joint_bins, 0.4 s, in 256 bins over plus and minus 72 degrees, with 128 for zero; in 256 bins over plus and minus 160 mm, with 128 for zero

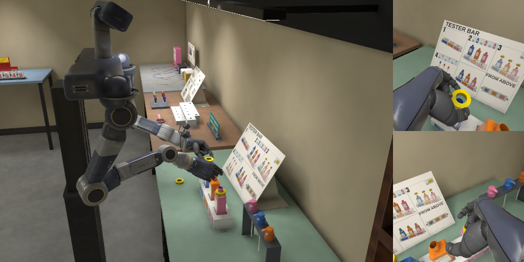R joints -3 -20 -18 118 -25 -43 84, 429 -73 1077, 48 57 -67, 77 -64 0, 38, tips 15 10 125, 15 82 126, 6 43 74, -10 40 66, -22 40 60. L joints 87 33 -134 112 -28 -57 128, 452 115 1043, 51 -51 -69, -71 -70 0, 25, tips 15 -18 124, 15 -73 126, 6 -43 73, -10 -41 65, -22 -39 58. Torso joints 793. Base. Camera 126 -1352 1797, 17 91 -38, 98 -18 -1

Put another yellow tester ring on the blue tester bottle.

128 128 128 128 128 128 128 100 128 128 128 128 128 128 128 128 128 128 128 128 128 128 128 128 127 127 124 125 130 131 61 128 128 128 128 128 128 128 128 128 128 128 128 128 128 128 128 128 128 128
